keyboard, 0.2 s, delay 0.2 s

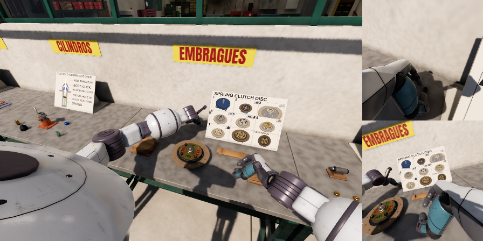R 230 583 472, -57 71 42, 59 0 81, 8, tips 24 38 133, 26 78 136, 8 54 93. L 112 686 950, 49 85 21, 42 -2 -91, 12, tips 24 -36 133, 26 -81 135, 9 -55 93. Base. Camera 704, -1 57 82, 100 2 0

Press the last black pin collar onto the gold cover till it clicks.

R> x1 L> d6 f5 w9
